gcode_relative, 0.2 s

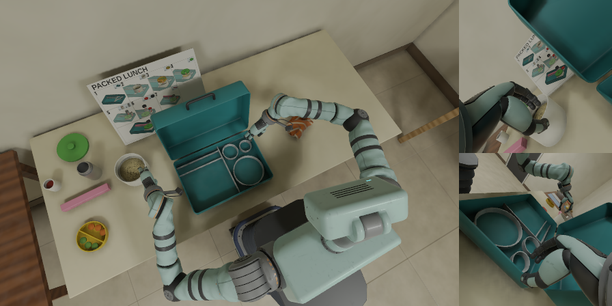R 512 -40 871, 0 0 -100, 1 100 0, 31, tips 13 18 105, 18 61 106, 4 61 105. L 536 418 892, 37 7 -93, -91 -17 -38, 28, tips 13 -21 104, 18 -59 105, 4 -63 105. Base. Camera 227 273 1823, 27 -18 -95, -44 -89 5

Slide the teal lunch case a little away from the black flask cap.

T1 G91 G1 X0.3 Y0.2 Z-0.6 A0.0 B0.0 C0.0 S22.3
T1 M100 (thumb) 0.0 3.6 -1.0
T1 M100 (index) 0.0 -2.6 -0.4
T1 M100 (middle) 0.0 -2.0 -0.5
T2 G91 G1 X11.8 Y30.6 Z-3.3 A0.3 B-3.9 C0.9 S25.1
T2 M100 (thumb) -0.4 3.6 1.3
T2 M100 (index) 0.0 -1.0 1.0
